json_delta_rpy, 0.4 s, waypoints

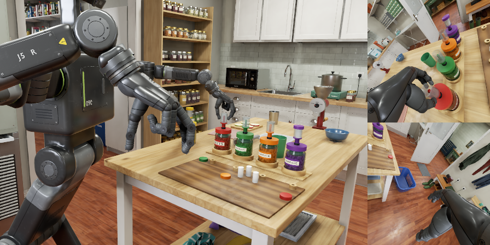R 415 -363 316, 0 0 -100, 97 26 0, 91, tips 15 -6 124, 24 100 125, 6 100 125, -10 41 66, -21 39 60. L 429 596 192, 1 0 -100, -98 -20 -1, 31, tips 15 -22 124, 26 -67 125, 6 -68 125, -10 -43 56, -22 -42 51. Base. Camera 596 -879 480, -24 95 -21, 97 25 3

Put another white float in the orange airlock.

{"right": {"position": {"x": -0.4, "y": -0.1, "z": 0.1}, "grip": 0.95, "thumb": {"thumb_x": 0.0, "thumb_y": -0.3, "thumb_z": 0.2}, "index": {"index_x": -0.1, "index_y": 0.0, "index_z": 0.0}, "middle": {"middle_x": 0.4, "middle_y": 0.5, "middle_z": 0.0}, "ring": {"ring_x": 0.0, "ring_y": 0.0, "ring_z": -0.3}, "little": {"little_x": 0.2, "little_y": 0.0, "little_z": 0.1}}, "left": {"position": {"x": 11.8, "y": -23.3, "z": 56.5}, "rotation": {"roll": -0.1, "pitch": -0.1, "yaw": -4.2}, "grip": 0.53, "thumb": {"thumb_x": 0.0, "thumb_y": 8.7, "thumb_z": 0.0}, "index": {"index_x": -1.3, "index_y": -12.2, "index_z": 0.0}, "middle": {"middle_x": 0.0, "middle_y": -12.0, "middle_z": 0.0}, "ring": {"ring_x": 0.1, "ring_y": 1.9, "ring_z": 5.0}, "little": {"little_x": 0.8, "little_y": 2.6, "little_z": 7.0}}, "base": {"forward": -0.1, "left": 0.0, "turn_left": 0.0}}
